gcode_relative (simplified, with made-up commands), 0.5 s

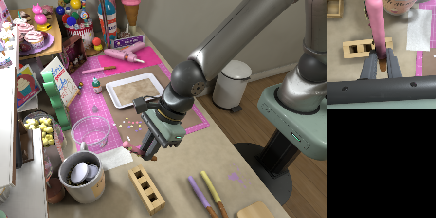R 670 42 891, 47 5 -88, 12 -99 0, 15. Camera 782 344 1374, -32 -63 -71, -91 42 4

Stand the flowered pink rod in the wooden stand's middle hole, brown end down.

G91 G1 X8.4 Y37.2 Z-19.1 A1.7 B-13.2 C0.4 S12.1
